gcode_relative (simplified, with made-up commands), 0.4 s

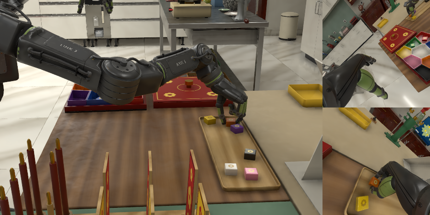R 632 -399 20, 0 0 -100, 80 -60 0, 14, tips 15 25 124, 15 65 125, 7 44 71, -10 41 63, -21 39 57. L 500 274 275, 1 0 -100, -82 57 0, 96, tips 15 12 123, 21 -106 124, 4 -106 125, -13 -107 122, -28 -104 102. Base. Camera -118 -1213 495, 49 79 -37, 85 -53 -1

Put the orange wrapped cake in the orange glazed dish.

T1 G91 G1 X-0.9 Y1.2 Z22.4 A0.0 B0.1 C0.5 S0.0
T1 M100 (thumb) -0.8 -1.1 -0.1
T1 M100 (middle) 0.0 0.2 -1.5
T1 M100 (ring) -0.9 0.9 -1.9
T1 M100 (little) -0.3 1.1 -0.5
